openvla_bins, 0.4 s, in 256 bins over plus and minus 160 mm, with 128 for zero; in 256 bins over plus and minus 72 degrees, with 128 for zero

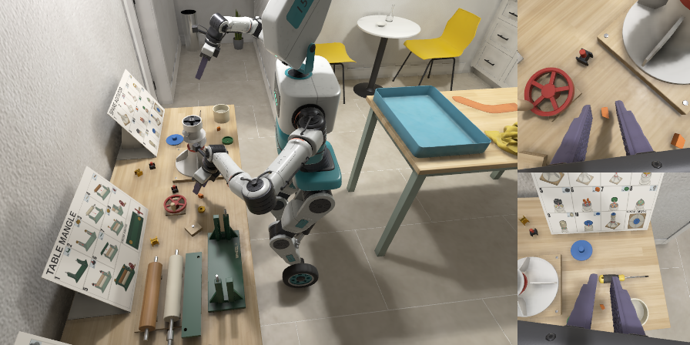R -277 -455 1451, -44 62 65, 10 -69 72, 21. L -246 63 1298, -38 50 78, 50 -59 63, 38. Base. Camera 1791, 1 -72 -69

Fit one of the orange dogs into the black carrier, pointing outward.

128 128 128 128 128 128 42 127 147 145 129 131 130 75 128 128 128
